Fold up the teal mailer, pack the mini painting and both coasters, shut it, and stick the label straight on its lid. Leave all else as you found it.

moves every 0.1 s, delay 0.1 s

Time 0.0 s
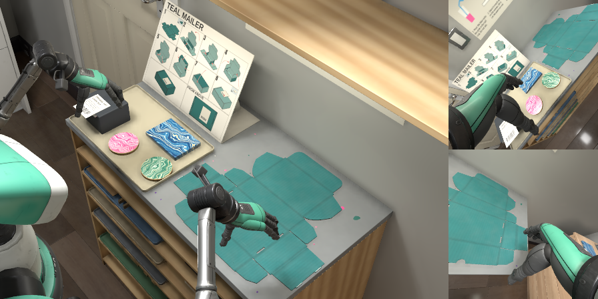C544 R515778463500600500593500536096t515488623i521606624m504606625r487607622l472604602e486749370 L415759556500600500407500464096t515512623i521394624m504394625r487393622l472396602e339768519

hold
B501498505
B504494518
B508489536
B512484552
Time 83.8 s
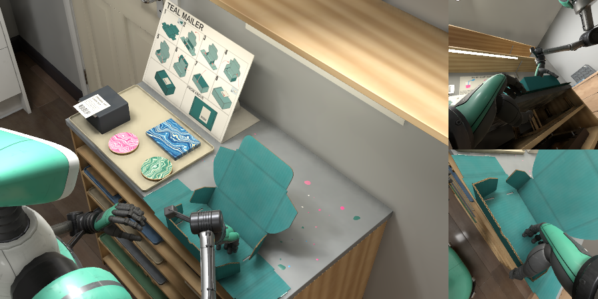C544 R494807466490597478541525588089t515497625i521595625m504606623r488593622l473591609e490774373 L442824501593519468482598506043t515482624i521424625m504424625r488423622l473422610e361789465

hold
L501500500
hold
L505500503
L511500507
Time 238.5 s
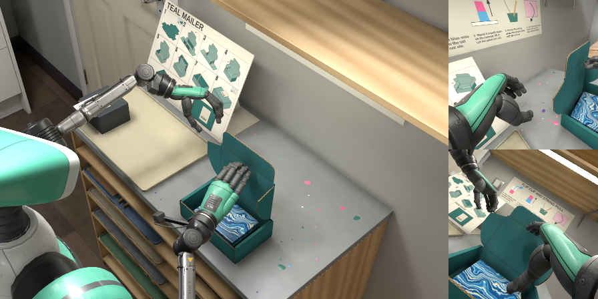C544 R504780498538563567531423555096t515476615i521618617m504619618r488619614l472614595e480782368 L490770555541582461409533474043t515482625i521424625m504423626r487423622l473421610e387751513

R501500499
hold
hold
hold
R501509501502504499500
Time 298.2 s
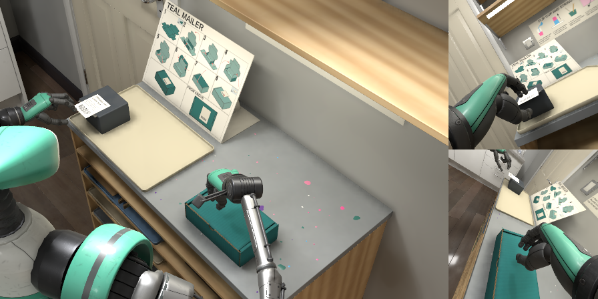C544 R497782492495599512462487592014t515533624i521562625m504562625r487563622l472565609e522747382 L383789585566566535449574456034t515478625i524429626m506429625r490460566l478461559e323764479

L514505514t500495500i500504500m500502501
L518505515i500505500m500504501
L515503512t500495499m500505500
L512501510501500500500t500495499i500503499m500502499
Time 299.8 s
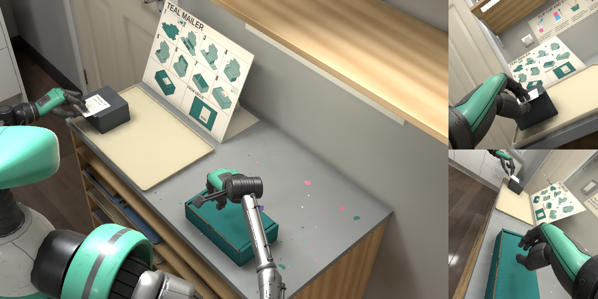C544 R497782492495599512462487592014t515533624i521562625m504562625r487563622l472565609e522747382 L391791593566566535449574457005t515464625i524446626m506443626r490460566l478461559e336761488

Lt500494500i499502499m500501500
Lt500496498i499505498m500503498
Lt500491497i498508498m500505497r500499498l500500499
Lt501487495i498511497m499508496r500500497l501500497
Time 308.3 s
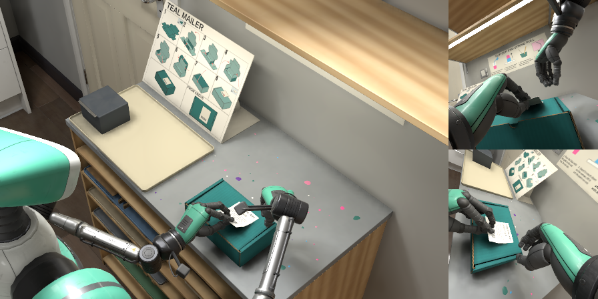C544 R527785482494599509494490599014t515533624i521562625m504562626r487563622l472565609e505756377 L504789484579545542478584451000t515460624i524451625m507447625r490457556l478458551e381781485

R473510533
R483514520
R494516507
R500517500
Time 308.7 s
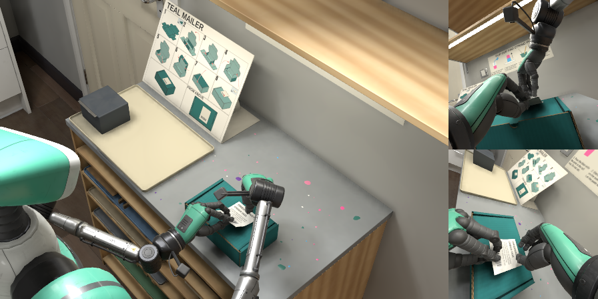C544 R516790495494599509494491599014t515533624i521562625m504562626r487563622l472565609e501758387 L503789485579545542478584451000t515460624i524451625m507447625r490457556l478458551e381781485

R500513500
hold
R499503500
hold
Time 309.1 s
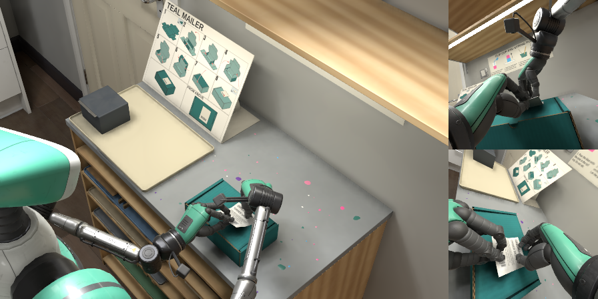C544 R516794495494599509494490599014t515533624i521562625m504562626r487563622l472565609e500760387 L504789484579545542478584451000t515460624i524451625m507447625r490457556l478458551e381781485

R500502499t500499500
hold
R500504500
R500505500t500499501 Lt502490497i499503499m499504498
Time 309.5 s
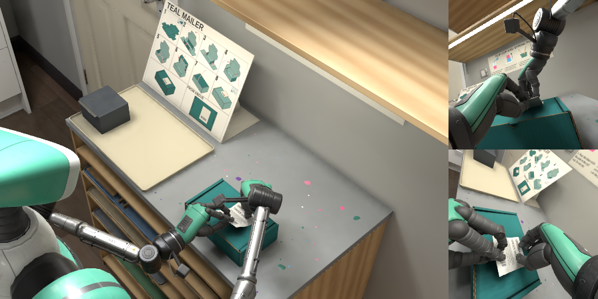C544 R516795495494599509494490599014t515533624i521562625m504562626r487563622l472565609e500760387 L504789485579545542478584451000t515460624i524451625m507447625r490457556l478458551e381781485

R500506500t500499501 Lt501497499i500501500m500501499
Lt500501500i500499500m500499500
R500506500500500500500t500498501 Lt500501500i500499500m500499500
L500500501t500502500i500498501m500498500
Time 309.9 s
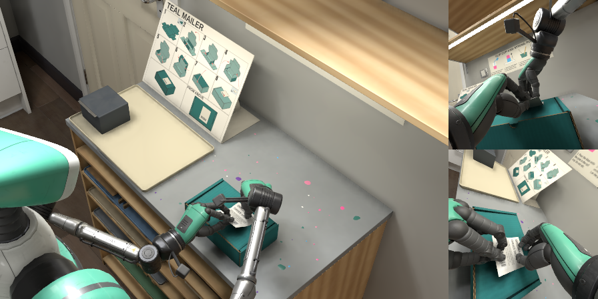C544 R516795495494599509494490599014t515533624i521562625m504562626r487563622l472565609e500760387 L503789484579545542478584451000t515461624i524451625m507446625r490457556l478458551e381781485

Lt501502500i500496501m500497500
Lt501505500i501489502m500494500r500501501l500501501
Lt500508500i501485501m500494500r500500503
Lt500509500i500488501r500501504l501502505
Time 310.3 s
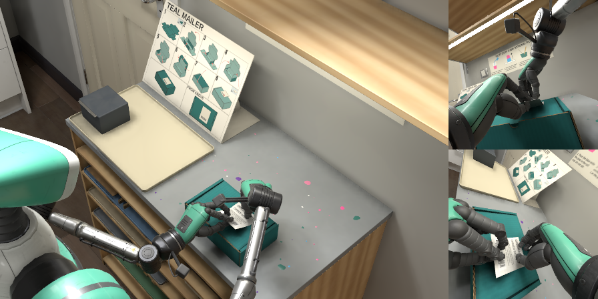C544 R516794495494599509494490599014t515533624i521562625m504562626r487563622l472565609e500760387 L503789485579545542478584451002t515464624i523450626m507443625r490457556l478458551e381781485

Rt500497501 Lt501508500i500490500m500497501r500500505l501501503
Li500498499r500502506l501501506
Lt502503500r500500503
Lr500500502l500501504
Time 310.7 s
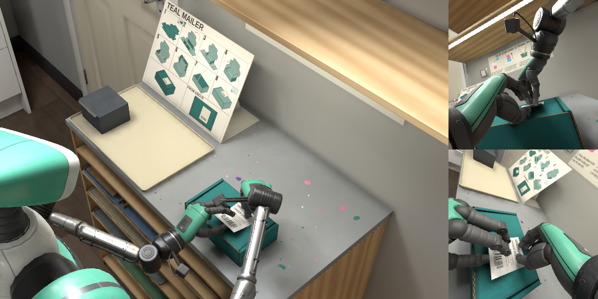C544 R516794495494599509494490599014t515532625i521562625m504562626r487563622l472565609e500760387 L503789485579545542478584451021t514473624i524436627m506438625r490458562l479460555e381781485

Lt502500500r500500502l500500502
Rt500497500 L500499499
L496498496t502499501
L491496492t502498501r500501501
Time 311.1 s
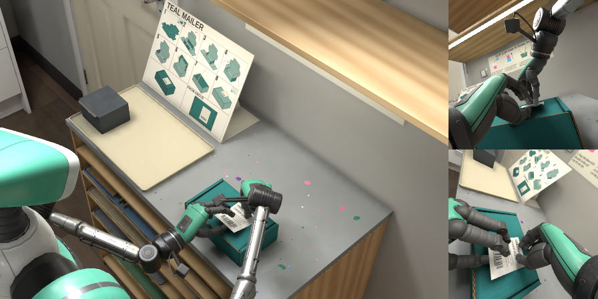C544 R516794495494599509494490599015t515532625i521562625m504562626r487563622l472565609e500760387 L503789485579545542478585451021t514474624i524438626m506438626r490459565l478461559e381781485

L486493489
L484489489t502497500
Rt495500500 L480484491t502496499e485497507
Rt495500500 L477480496499501502500t501498499i500497500m500498500
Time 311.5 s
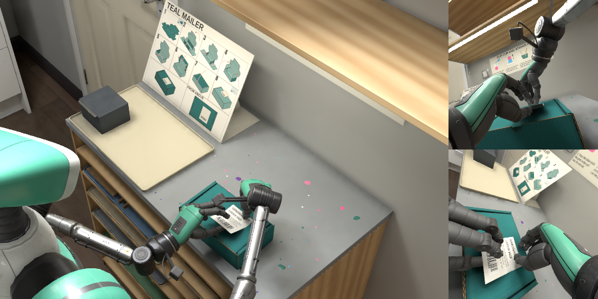C544 R515794495494599509494490599016t519531624i521562625m504562626r487563622l472565609e500760387 L499787482579545542478585451021t515474625i524438626m506438626r490460566l479461559e378782485

Rt495499501 L478483511499505507500t499507499i500492499m500492499
Rt495498501 L480487524499508512500t499514500i500487500m500487500
L482489532499510515500t499516500i500484500m500484500
R502505500t495497501 L482490533499511516500t499510500e470462539
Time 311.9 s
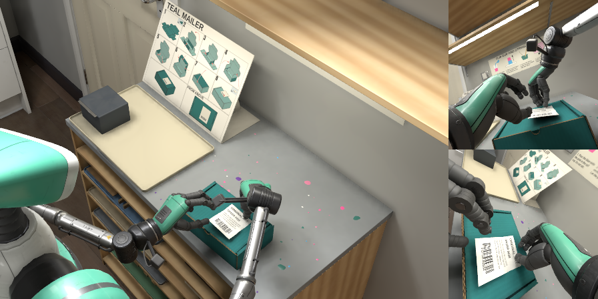C544 R515794495494599510494490599014t516533624i521562625m504562626r487563622l472565609e500760387 L490780484577552537468582452031t516477624i524431625m507431625r490460566l479461559e367777493

R500498498 L482490533499511517500t499504500
R498491496 L482490533499511517500
R492493491t497498500 L483489532499511517500
R486500488t502501499 L482489531499511516500
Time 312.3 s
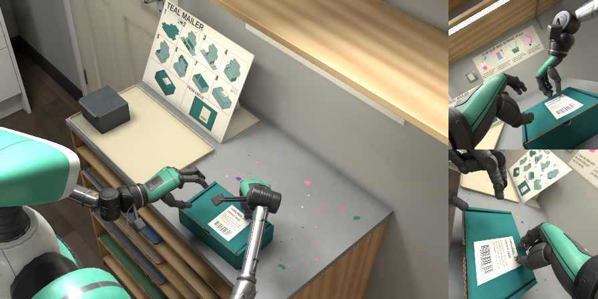C544 R515793494494599509494491599016t512530625i521562625m504562626r487563622l472565609e500760386 L482777497567570525443570458052t515487625i524420626m507420625r490460566l479461559e356760507

R488508490t503502499 L481489531499511516500
R495511496 L481490532499511517500
R500509500 L482490533499510517500
R500505500t501500500 L482491532498510517500
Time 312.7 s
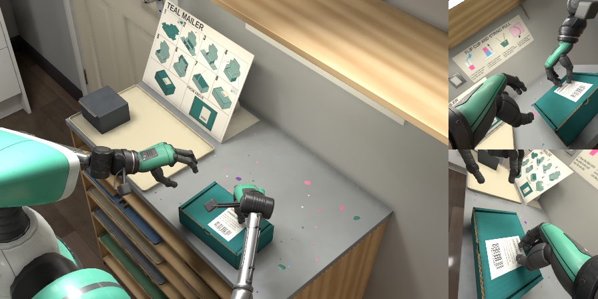C544 R511795491494599510494490599015t514532624i521562625m504562626r487563622l472565609e500762382 L474774509552584515422554468052t515487625i524420626m507420625r490460566l479461559e346741515

R497499498 L482491532498510516500
R494493495 L484491530498510515500
R490491491 L490494519499507510500
R487493488 L495497506
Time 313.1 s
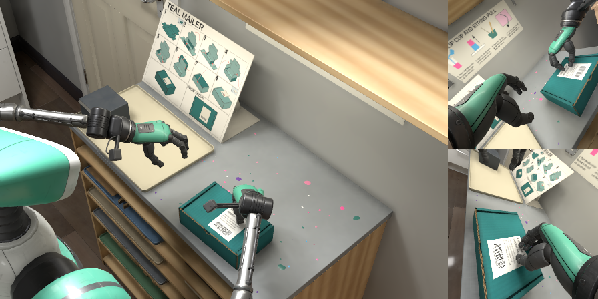C544 R510794490494599509494490599015t515532624i521562625m504562626r487563622l472565609e500762381 L466770522534594508409535479052t515487625i524420626m507420625r490460566l479461559e342728516

R487500489
R491505492
R496510497
R499510499
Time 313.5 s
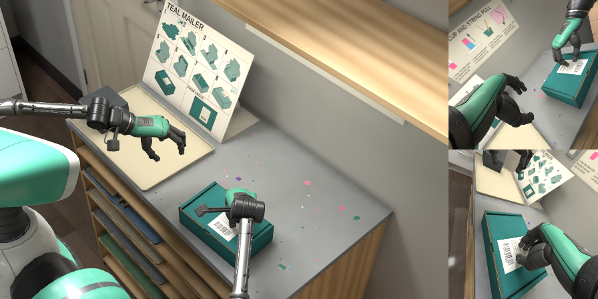C544 R505793486494599510494490599015t515532624i521562625m504562626r487563622l472565609e500764376 L464770524530595507407531481052t515487625i524420626m507420625r490460566l479461559e342727516

R500507500
hold
R500499500
R500493500
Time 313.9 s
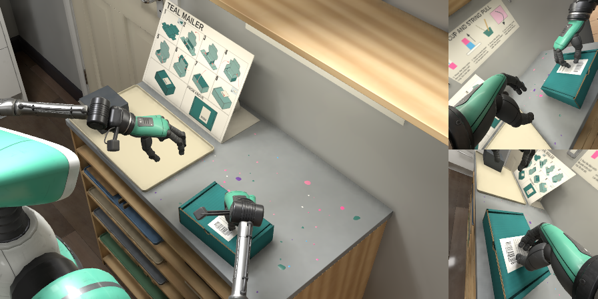C544 R505795486494599510494490599014t515533624i521562625m504562626r487563622l472565609e499764376 L464770524530595507407531481052t515487625i524420626m507420625r490460566l479461559e342727516

R500487501t500499501 L501500500
R500485500
R500490499
hold
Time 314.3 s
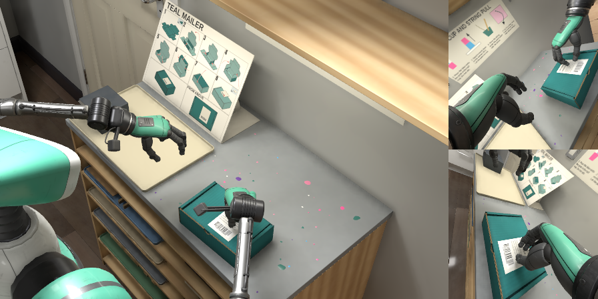C544 R505791486494599509494490599015t515532625i521562625m504562626r487563622l472565609e500763376 L464770524530595507407531481052t515487625i524420626m507420625r490460566l479461559e342727516

R500499500
hold
R500497500
R504484495
R510470487501500499500t500498500i500502500m500502500r500502500l500502500
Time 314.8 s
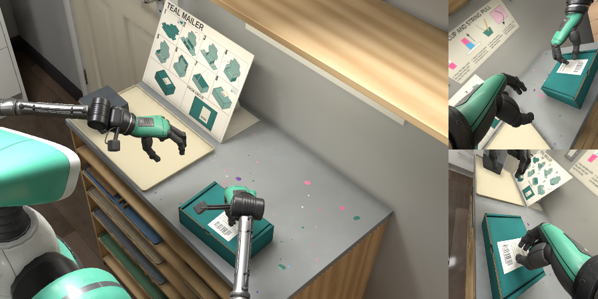C544 R505790486494599509494490599015t515532625i521562625m504562626r487563622l472565609e500763376 L464770524530595507407531481052t515487625i524420626m507420625r490460566l479461559e342727516

R519470475502501499500t500492500i500508500m500508500r500507500l500507500e512487478
R526479465502501499500t500487499i500513500m500513499r500511500l500511500
R531486458502501499500t500484499i500516500m500516499r500511500l500513500
R532487457502501499500m500511500r500512500l500511500
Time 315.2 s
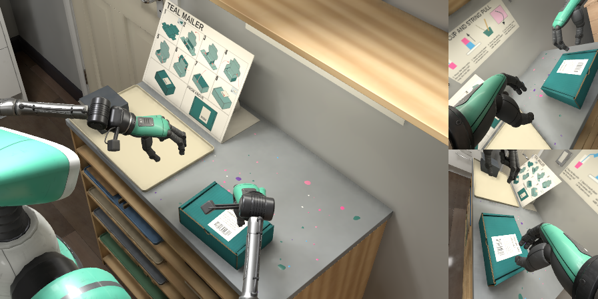C544 R512779477496599512495488599028t515525625i521569625m504569625r487569622l472571610e504759368 L464770524530595507407531481052t515487625i524420626m507420625r490460566l479461559e342727516

R532488457502501499500t500493500l500508500
R532488457502501499500
R532487457502502499500m500501500
R530488460502502499500
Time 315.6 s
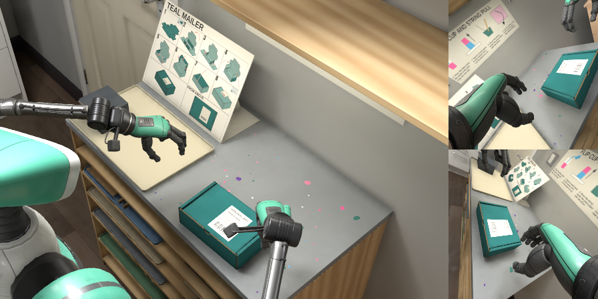C544 R526774460498599515496485599051t515514624i521580625m504580625r487580622l472583610e505755353 L464770524530595507407531481052t515487625i524420626m507420625r490460566l479461559e342727516

R519492474
hold
hold
hold
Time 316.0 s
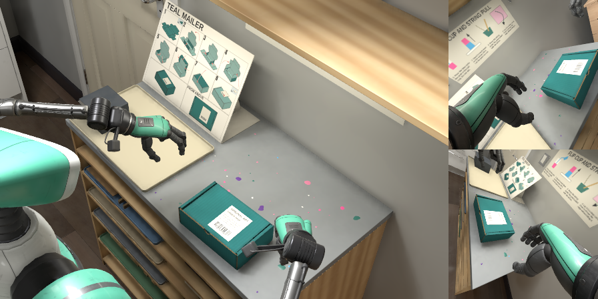C544 R534771448499598518498482598052t515513624i521580625m504580625r487580622l472583610e505751344 L464770523530595507407531481052t515487625i524420626m507420625r490460566l479461559e342727516

R500500500
hold
R501500499
R500501499
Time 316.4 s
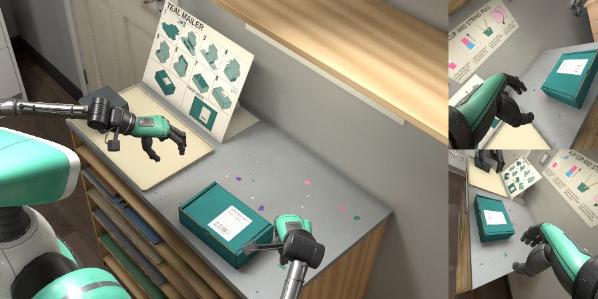C544 R534771449499599517498483599052t515513624i521580625m504580625r487581622l472583610e505751344 L464770524530595507407531481052t515487625i524420626m507420625r490460566l479461559e342727516

hold
R500500500
hold
R497501503t500503500i500497500m500497500r500497500l500499500
R485507516498497501500t500509500i500492500m500492500r500491500l500493500
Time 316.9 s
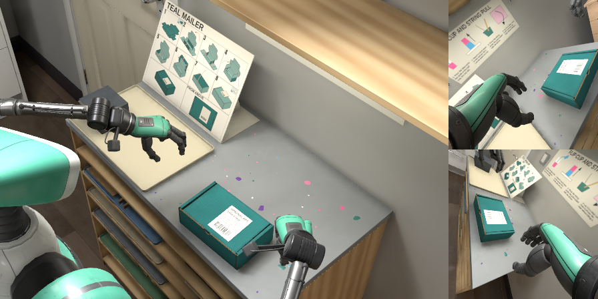C544 R534771449499599517498483599052t515513624i521580625m504580625r487581622l472583610e505751344 L464770524530595507407531481052t515487625i524420626m507420625r490460566l479461559e342727516

R471513531496494502500t500512500i500488500m500488500r500488500l500490500
R463517540495493502500t500511500i500488500m500488500r500487500l500490500
R462518541496494502500t500510500i500489500m500488500l500490500
R466516536497496502500t500508500i500495500m500495500r500494500l500491500
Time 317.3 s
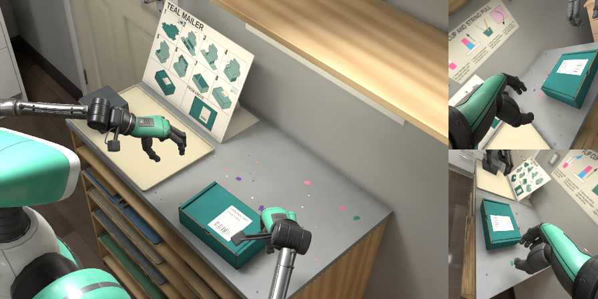C544 R524776459496599512492487599030t515524624i521569625m504569625r487569622l472574610e506755353 L464770523530595507407531481052t515487625i524420626m507420625r490460566l479461559e342727516

R470515530498497501500t500503500i500496500m500496500r500496500l500495499
R474513526t500501500i500499500m500499500l500496499
R475513524t501507498i500495499m500497499
R476512523t500501500i500499500m500499500
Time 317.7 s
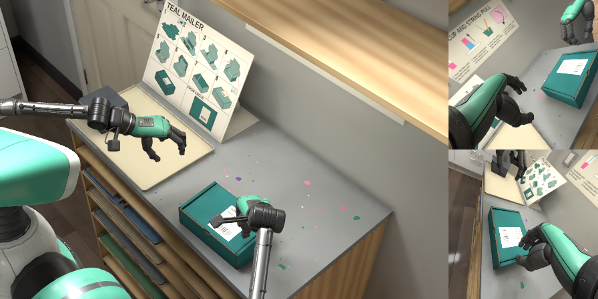C544 R511782472493599508487491599018t515530624i521563625m504563625r487562622l472565609e504759365 L464770524530595507407531481052t515487625i524420626m507420625r490460566l479461559e342727516

R477513523501500500500t501507498i500496499m500498499
R480514519t501513496i500493498m500496499
R485516514t500499500i500501500m500501500
R492517507t499494502m500501501
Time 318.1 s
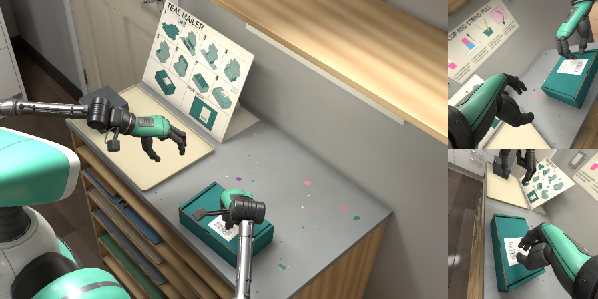C544 R502788481493599509487490599006t516538622i521558624m504560624r487562622l472564609e501762372 L464770524530595507407531481052t515487625i524420626m507420625r490460566l479461559e342727516

R497518502t499491503
R500516500i500502501
R500512500
R500507500
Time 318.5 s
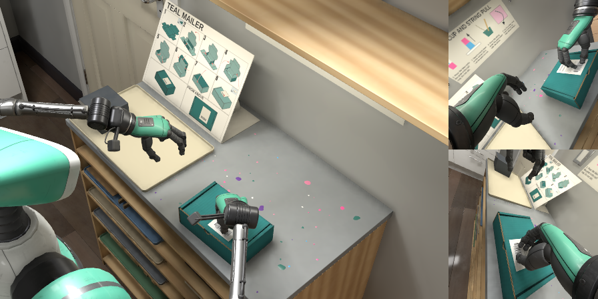C544 R500795483493599509487490599014t515532624i521561625m504561625r487562622l472564609e499765373 L464770524530595507407531481052t515487625i524420626m507420625r490460566l479461559e342727516

hold
hold
hold
R500496500
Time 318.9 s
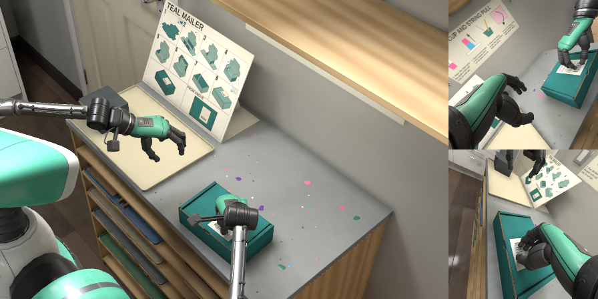C544 R500795482494599509487490599013t515533624i521561626m504561625r487562622l472564609e499765373 L464770523530595507407531481052t515487625i524420626m507420625r490460566l479461559e342727516

R500484500t499499501
R503467498
R508458491t500497500i500502500m500503500r500503500l501502500
R521463478501501499500t500492500i500508500m500508500r500508500l501508500
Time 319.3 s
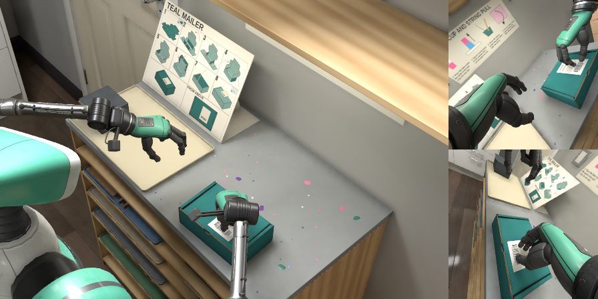C544 R500789482493599509487490599015t515532625i521561626m504561625r487562622l472564609e501763374 L464770524530595507407531481052t515487625i524420626m507420625r490460566l479461559e342727516

R534475467502502499500t500487500i500513500m500513500r500510499l500513501
R541484460503501499500t500484500i500517500m500517500r500516500l500514500
R542485459503501499500t500483500i500517500m500517500r500513500l500515500
R541484460502501499500r500513500
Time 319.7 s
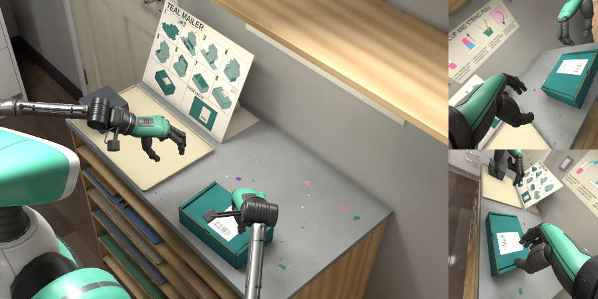C544 R512777471495599512489487599039t515520625i521574626m504574625r487573622l472576610e504758364 L464770524530595507407531481052t515487625i524420626m507420625r490460566l479461559e342727516

R541484461502502499500
R541485460502502499500l500502500
R539485462502501499500r500502500l500502500e502485474
R525490476
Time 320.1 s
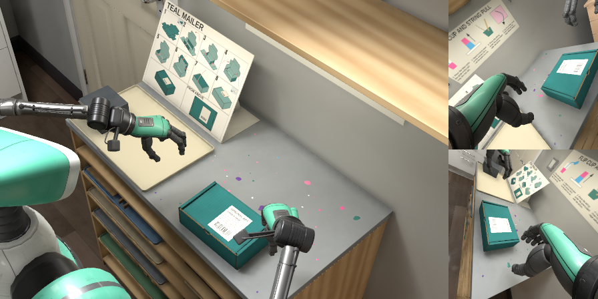C544 R530771455497599516491484598062t515508625i521585626m504585625r487585622l472586609e506754351 L464770524530595507407531481052t515487625i524420626m507420625r490460566l479461559e342727516

R510496491500500499500
hold
hold
hold
